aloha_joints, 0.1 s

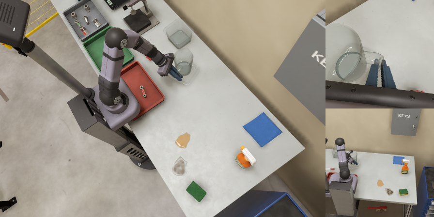R joints -19 31 128 -72 33 139, 452 -14 80, 31 -44 -84, -81 -59 1, 10. Torso joints 907. Camera 169 -590 1292, 6 36 -93, 82 -55 -16
[-0.334, 0.536, 2.229, -1.250, 0.579, 2.418, 0.08, 0.907]

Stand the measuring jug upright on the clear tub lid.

[-0.334, 0.532, 2.234, -1.256, 0.576, 2.426, 0.00, 0.907]
